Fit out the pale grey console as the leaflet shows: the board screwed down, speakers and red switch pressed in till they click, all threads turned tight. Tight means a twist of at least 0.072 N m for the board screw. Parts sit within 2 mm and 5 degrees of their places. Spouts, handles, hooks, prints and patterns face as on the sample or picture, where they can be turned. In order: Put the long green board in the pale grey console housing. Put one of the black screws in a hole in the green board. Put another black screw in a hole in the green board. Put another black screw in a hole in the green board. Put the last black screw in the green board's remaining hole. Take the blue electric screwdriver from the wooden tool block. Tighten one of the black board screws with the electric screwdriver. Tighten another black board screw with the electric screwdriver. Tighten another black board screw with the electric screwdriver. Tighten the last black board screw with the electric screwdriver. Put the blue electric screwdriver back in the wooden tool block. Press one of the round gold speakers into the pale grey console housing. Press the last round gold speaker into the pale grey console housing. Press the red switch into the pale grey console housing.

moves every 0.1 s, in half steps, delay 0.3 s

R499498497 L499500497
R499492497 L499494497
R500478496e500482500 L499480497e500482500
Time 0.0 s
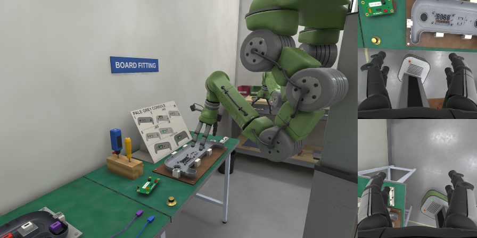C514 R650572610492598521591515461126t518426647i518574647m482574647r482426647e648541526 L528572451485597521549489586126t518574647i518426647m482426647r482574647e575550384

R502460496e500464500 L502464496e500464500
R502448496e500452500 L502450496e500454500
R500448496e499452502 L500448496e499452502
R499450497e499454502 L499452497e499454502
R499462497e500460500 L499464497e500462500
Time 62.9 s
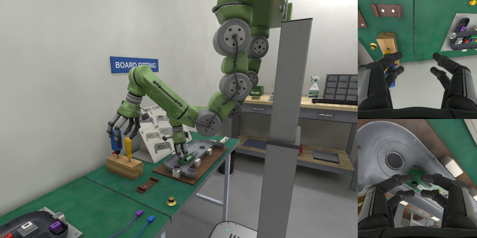C514 R503614500512599500481503598012t518486631i518514630m482514631r482486630e571551516 L442562438462593501451481415062t518539647i518461647m482461647r482539647e529549437

R558486561507574503500
R556490561507574503500
R556492561508574501500
R556494561508572501500
R556494561507572503500
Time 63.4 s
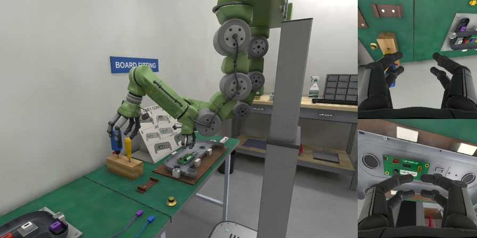C514 R516607514508600499538498593012t518486631i518514630m482514631r482486630e587555520 L442562438462593501451481415062t518539647i518461647m482461647r482539647e529549437

R556496561506572505500
R556498561505574504500
R556498561505572504500
R556498561505572502500
R556500561505572504500
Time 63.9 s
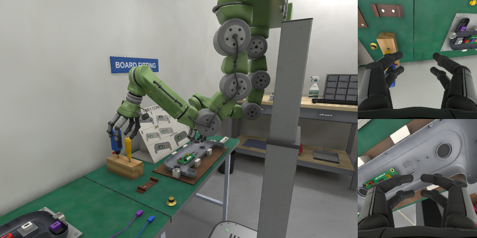C514 R529606530504600500587496549012t518486631i518514630m482514631r482486630e602555521 L442562438462593501451481415062t518539647i518461647m482461647r482539647e529549437

R554500560503572503500
R554500560503572503500
R554502560503572503500
R556504561502574505500
R556504561500574504500
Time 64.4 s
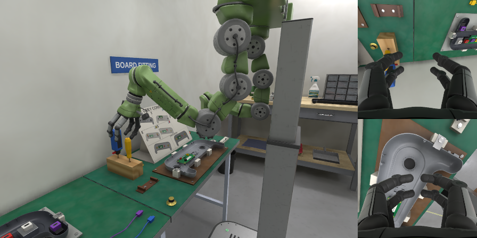C514 R543605546501600501599499485012t518486631i518514630m482514631r482486630e613554515 L442562438462593501451481415062t518539647i518461647m482461647r482539647e529549437

R554504560500572504500
R554506560500572504500
R555508562500572504500
R555510562498572504500
R555512562498572504500
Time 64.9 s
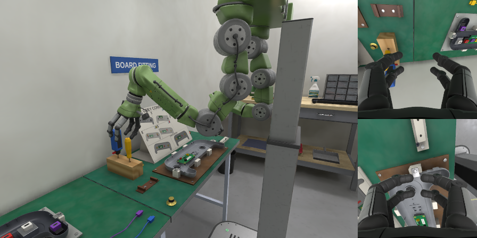C514 R557606562497600501568503427012t518486631i518514630m482514631r482486630e613553507 L442562438462593501451481415062t518539647i518461647m482461647r482539647e529549437

R553516562498572504500
R552520559497570503500
R546526549497560503500
R534528537498544504500
R522526523499526502500
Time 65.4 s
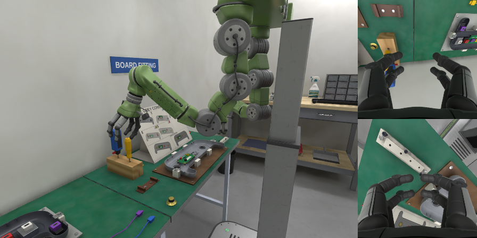C514 R571609578493600502509503400012t518486631i518514630m482514631r482486630e605554506 L442562438462593501451481415062t518539647i518461647m482461647r482539647e529549437

R512520512500514500500
hold
R501504498
R501500498
hold
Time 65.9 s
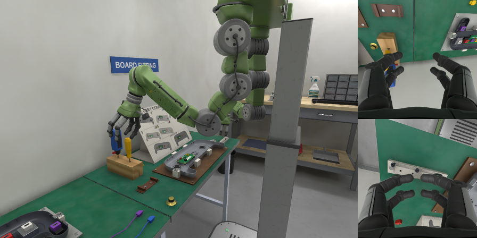C514 R579616587492600502473500404012t518486631i518514630m482514631r482486630e601556510 L442562438462593501451481415062t518539647i518461647m482461647r482539647e529549437

hold
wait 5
R503500497
hold
R501500498
hold
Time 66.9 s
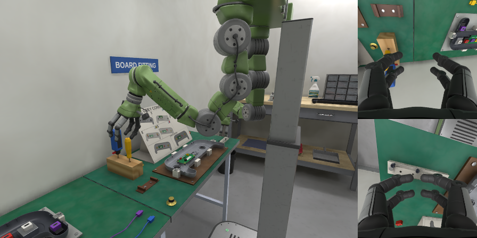C514 R579616587492600503473500404012t518486631i518514630m482514631r482486630e601556510 L442562438462593501451481415062t518539647i518461647m482461647r482539647e529549437

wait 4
R503504499
R503508499
R502512501
R500516500
R501518498
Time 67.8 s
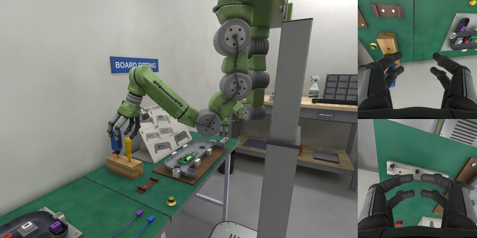C514 R579617586492600503473500404012t518486631i518514630m482514631r482486630e601556510 L442562438462593501451481415062t518539647i518461647m482461647r482539647e529549437

R501516498
R503512499
R503508499
hold
hold
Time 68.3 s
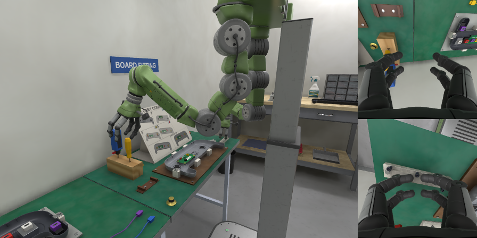C514 R578621587492600503473500404012t518486631i518514630m482514631r482486630e601556510 L442562438462593501451481415062t518539647i518461647m482461647r482539647e529549437

hold
Rt500506499i500495500m500495500r500505500
hold
Rt500505500i500495500m500495500r500505500
Rt500501500i500498500m500495500r500505500
Rt500498500i500501500m500495500r500505500
Rt500500499i500498499m500499499r500501499
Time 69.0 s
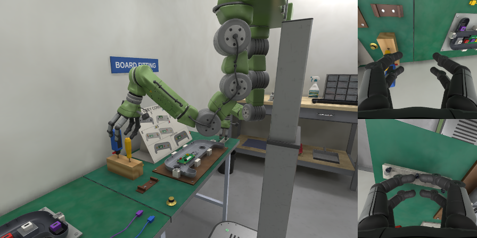C514 R579622586492600503473500404005t518490630i518511630m482511631r482490631e601556510 L442562438462593501451481415062t518539647i518461647m482461647r482539647e529549437

Rt500502498i500495497m500497497r500503497
Rt500504498i500493497m500496496r500504496
Rr500504498
hold
Rm500496499
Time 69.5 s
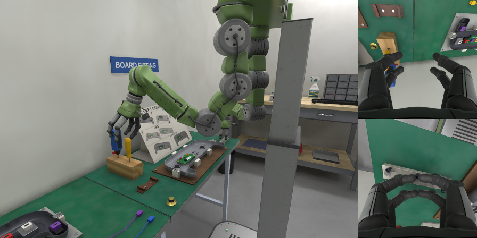C514 R579622586492600503473500404004t518490630i518510630m482507630r482493630e601556510 L442562438462593501451481415062t518539647i518461647m482461647r482539647e529549437

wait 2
R500498500
R500496500
R502492501
R503488499
R501478498
R497470492500502500500
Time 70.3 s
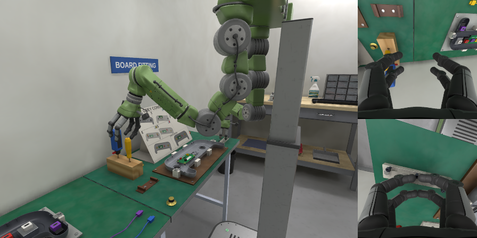C514 R578621587492600503473500404003t518490630i518509631m482506630r482494630e601556510 L442562438462593501451481415062t518539647i518461647m482461647r482539647e529549437

R486460478500506500500
R472456461500510500500
R452458441500514500500
R439464426500518500500
R430472413498522499500
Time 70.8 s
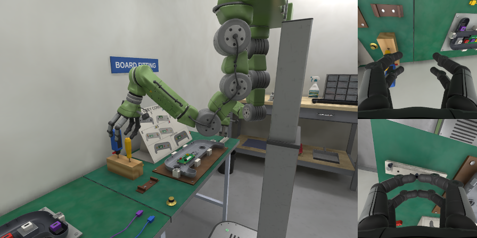C514 R577615585492600503471500404003t518490630i518509631m482506630r482494630e602555508 L442562438462593501451481415062t518539647i518461647m482461647r482539647e529549437

R425478404497524501500
R423484403499524502500
R421488403499524502500
R419492402497524503500
R419494402497524503500
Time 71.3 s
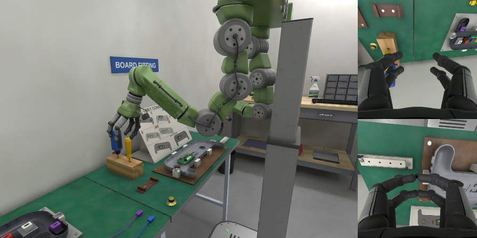C514 R561606565494600505455501411003t518490630i518509631m482506630r482494630e613553503 L442562438462593501451481415062t518539647i518461647m482461647r482539647e529549437

R419496402497524501500
R420498400497524501500
R418500399498524504500
R418504399498524504500
R419506402497524501500
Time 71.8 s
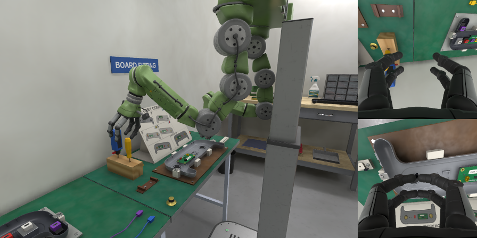C514 R540604540495600506437502423003t518490630i518509631m482506630r482494630e617554517 L443562438462593501451481415062t518539647i518461647m482461647r482539647e529549437

R421508403497524501500
R423514403497524501500
R427520410497522501500
R439526426499518502500
R455528444498514504500
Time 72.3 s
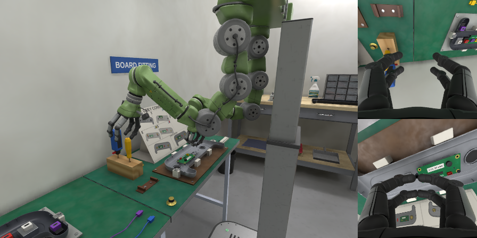C514 R520605514496600508421502438003t518490630i518509631m482506630r482494630e597556521 L442562438462593501451481415062t518539647i518461647m482461647r482539647e529549437

R474528466497510503500
R489522486
R497514497
hold
hold
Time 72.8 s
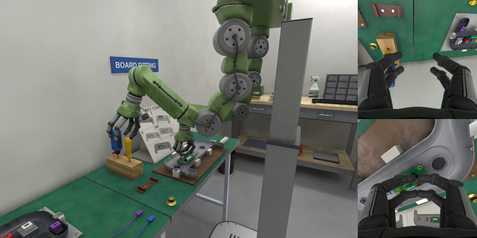C514 R506612496497600508413501451003t518490630i518509631m482506630r482494630e581555516 L442562438462593501451481415062t518539647i518461647m482461647r482539647e529549437

hold
hold
hold
hold
R503498503
hold
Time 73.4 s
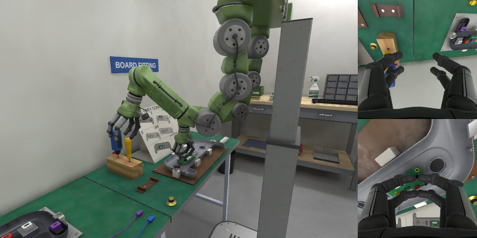C514 R505614496496600507413500451003t518490630i518509631m482506630r482494630e581555515 L442562438462593501451481415062t518539647i518461647m482461647r482539647e529549437

hold
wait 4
R503502499
R503506499
R503510499
R501514498501500498500
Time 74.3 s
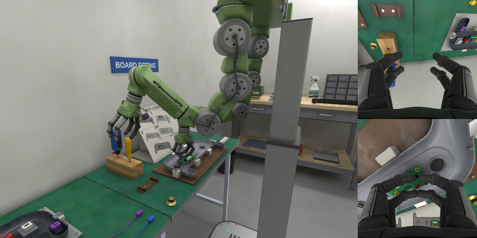C514 R505614496496600507413500451003t518490630i518509631m482506630r482494630e581555516 L442562438462593501451481415062t518539647i518461647m482461647r482539647e529549437

R501516498
R503518499
R504516502
R502510501
R502508501
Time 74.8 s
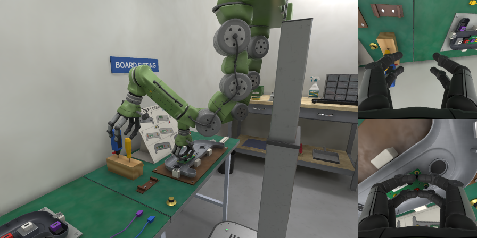C514 R505617496497600508413501451003t518490630i518509631m482506630r482494630e580554515 L442562438462593501451481415062t518539647i518461647m482461647r482539647e529549437

R502504501
hold
hold
Rt500502499i500497499m500498499r500502499
Rt500499500i500499500m500499500r500501500
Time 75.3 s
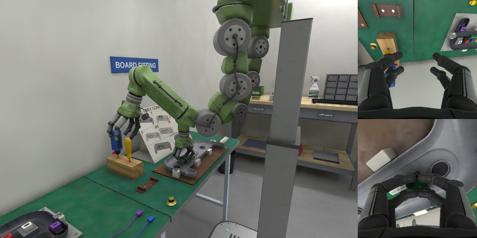C514 R505620496497600508413501451003t518490630i518509631m482506630r482494630e580554515 L442562438462593501451481415062t518539647i518461647m482461647r482539647e529549437

Ri500501500m500501500r500499500
Rt500498500i500502500m500502500r500498500
Rt500497500i500503500m500503500r500497500
Rt500497500i500504500m500506500r500494500
hold
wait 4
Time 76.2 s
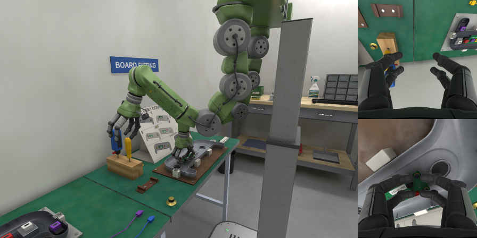C514 R505620496497600508413501451011t518486630i518513631m482513630r482487630e580554515 L442562438462593501451481415062t518539647i518461647m482461647r482539647e529549437

hold
R503494499
R504486502
R508470506
R513458515500502500500
R530456536500508500500
R548460559500512500500
R564468577500514500500
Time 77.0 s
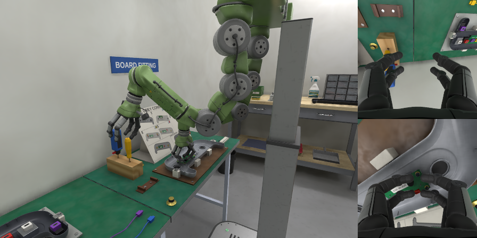C514 R505617496497600508413501451012t518486630i518514631m482513630r482487630e581555516 L442562438462593501451481415062t518539647i518461647m482461647r482539647e529549437

R569474589500516500500
R575484596501518498500
R577488597503518499500
R577492597503518499500
R577494597503518499500
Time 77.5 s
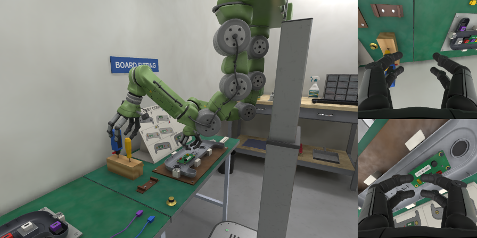C514 R517607512497600507408500460012t518486630i518514631m482513630r482487630e594556521 L442562438462593501451481415062t518539647i518461647m482461647r482539647e529549437

R579498597503518499500
R579502597503518499500
R579504597503518499500
R577506597503518499500
R577510597503518499500
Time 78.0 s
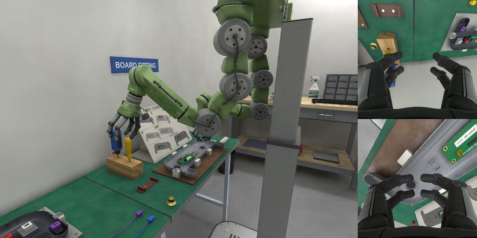C514 R537605537498600507403500476012t518486630i518514631m482513630r482487630e613555519 L442562438462593501451481415062t518539647i518461647m482461647r482539647e529549437

R577514597503518499500
R575520591503516499500
R569524584503516499500
R556530570503512499500
R544534553503510497500
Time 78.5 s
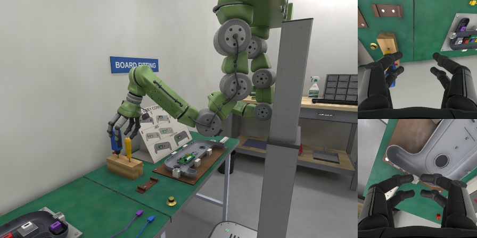C514 R556607562499600507400500491012t518486630i518514631m482513630r482487630e615553507 L442562438462593501451481415062t518539647i518461647m482461647r482539647e529549437

R525530531
R513522515
R505512502500500500500
hold
R502500501
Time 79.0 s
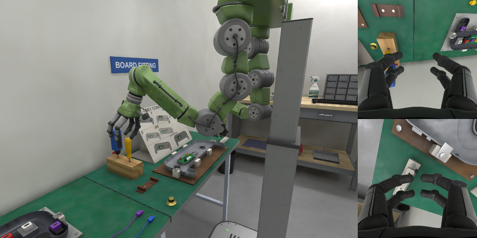C514 R569614578500600508400500501012t518486630i518514631m482513630r482487630e607554506 L442562438462593501451481415062t518539647i518461647m482461647r482539647e529549437

hold
hold
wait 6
R501504498
R500508500
R500514500
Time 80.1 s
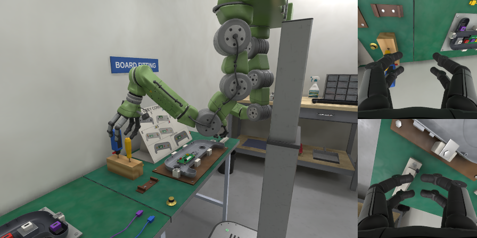C514 R569616579500600508400500501012t518486630i518514631m482513630r482487630e607555507 L442562438462593501451481415062t518539647i518461647m482461647r482539647e529549437

R500516500
R501518498
R501516498
R503512499
R503506499
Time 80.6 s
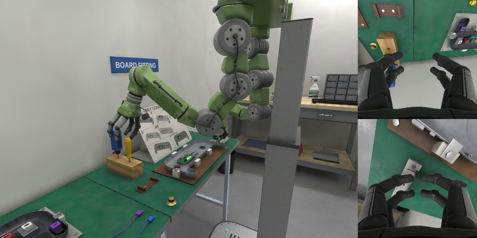C514 R569619579500600508400500501012t518486630i518514631m482513630r482487630e607555507 L442562438462593501451481415062t518539647i518461647m482461647r482539647e529549437

hold
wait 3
Rt500506500i500495499m500495500r500505500
hold
Rt500505500i500495500m500495500
Rt500504500i500495500m500495500r500505500
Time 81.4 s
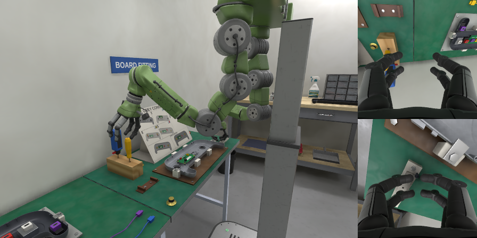C514 R569622579500600508400500501012t518486630i518514631m482513630r482487630e607555507 L442562438462593501451481415062t518539647i518461647m482461647r482539647e529549437

Rt500499500i500500499m500495500r500505500
Rt500500499i500498499m500499500r500501500
Rt500502498i500495497m500497498r500502498
R500502500t500503497i500494497m500496496r500503496
Rt500504498r500504497
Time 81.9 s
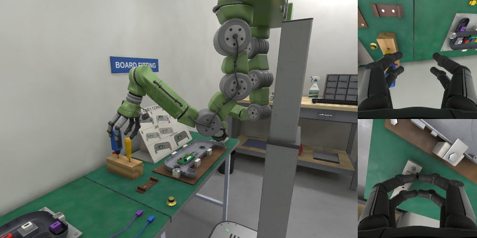C514 R569621579500600508400500501003t518491631i518510631m482507631r482493631e607555507 L442562438462593501451481415062t518539647i518461647m482461647r482539647e529549437

hold
R503500499
hold
hold
hold
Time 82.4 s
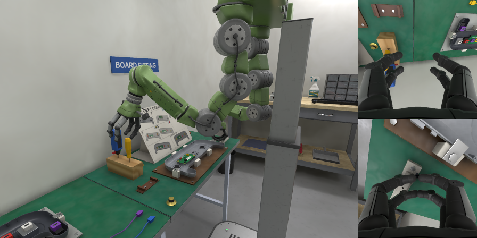C514 R569622579500600508400500501003t518491630i518510631m482506629r482493629e607555507 L442562438462593501451481415062t518539647i518461647m482461647r482539647e529549437

hold
R502498501
R502494501
R502488501
R501478498
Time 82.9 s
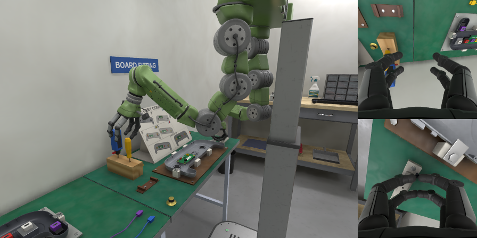C514 R569622578500600508400500501003t518491631i518510631m482506629r482493629e607555507 L442562438462593501451481415062t518539647i518461647m482461647r482539647e529549437

R499468497500496500500
R493460490501486498500
R485456484499472497500
R475458473497454497500
R466462465495440496500
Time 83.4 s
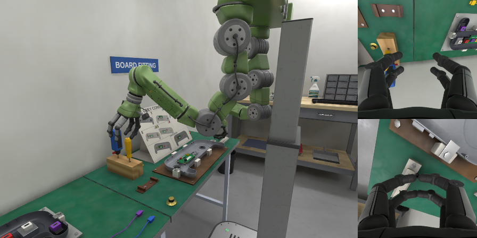C514 R568616578500600508400500499003t518491631i518510631m482506629r482493629e607555507 L442562438462593501451481415062t518539647i518461647m482461647r482539647e529549437

R462472458494432495500
R460480458495428496500
R460486458495428496500
R461490456495428498500
R461492456495428498500
